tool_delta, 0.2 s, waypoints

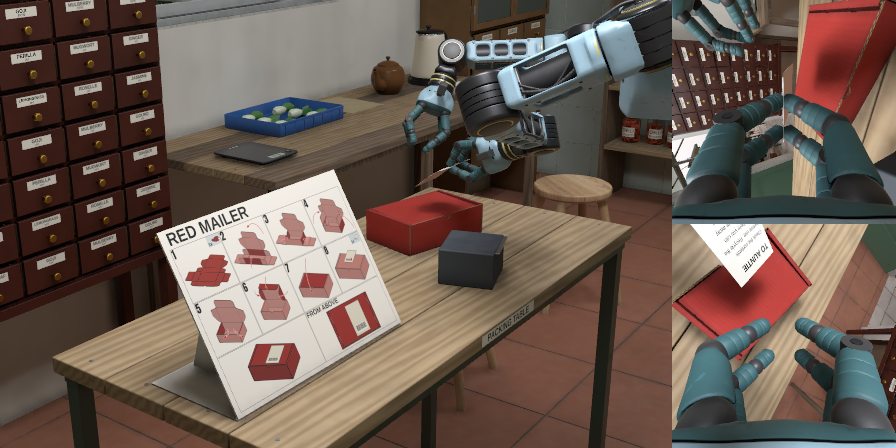R 185 546 2116, -36 82 -45, -93 -35 11, 23, tips 18 -21 130, 19 18 130, -19 19 130, -19 -18 130. L 251 548 1946, -63 43 65, 34 90 -27, 0, tips 18 5 131, 19 -7 131, -19 -6 130, -19 6 130. Base. Camera 739, 0 33 94, 100 1 0

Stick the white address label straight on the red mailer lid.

R496490497493499543502t500501501i500502501m500501501r500499501 L520516560519508509501t500491496i500514493m500510495r500491496
